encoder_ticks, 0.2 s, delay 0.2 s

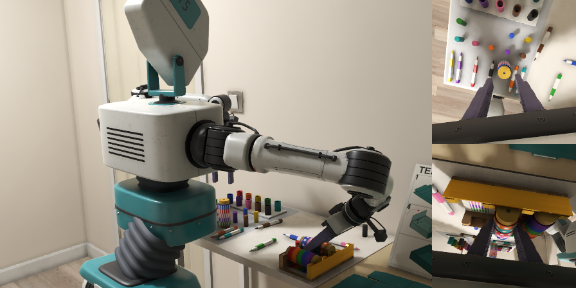R joints 76 77 -103 104 -49 52 -89, 380 -240 52, 0 71 -71, -100 0 0, 41. L joints 103 42 -98 115 -81 87 -86, 399 156 172, 0 0 -100, 38 -92 0, 48. Torso joints 319. Base. Camera -676 -1018 618, 65 73 -20, 74 -67 -4
2910,2923,874,3229,1493,2636,1032,41,3216,2529,937,3357,1125,3037,1075,48,319,0,0,2048

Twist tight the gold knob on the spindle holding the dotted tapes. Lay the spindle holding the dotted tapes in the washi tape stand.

2926,2910,833,3215,1510,2619,1008,51,3216,2529,937,3357,1126,3037,1075,48,318,0,0,2048
